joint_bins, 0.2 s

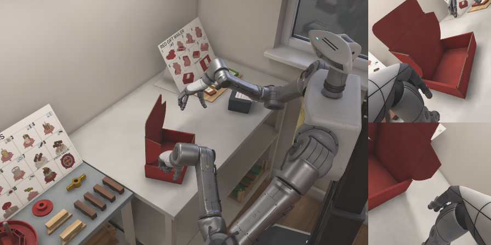R joints 22 34 -14 121 36 -90 17, 608 -268 126, 0 0 -100, 94 34 0, 94, tips 10 -5 134, 24 104 137, 6 108 135, -11 108 131. L joints 29 48 -36 130 43 -77 29, 555 173 127, 0 0 -100, -81 59 0, 16, tips 15 -28 134, 16 -73 135, 7 -47 80, -11 -43 72. Torso joints 763. Base. Camera 188 1140 1257, 24 -73 -64, -95 -32 1

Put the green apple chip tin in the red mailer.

117 138 145 126 133 132 128 230 128 127 128 128 128 128 128 127 128 128 127 128 128 128 128 128 128 128 128 40 128 128 128 128 128 128 128 128 128 128 128 128 128 128 128 128
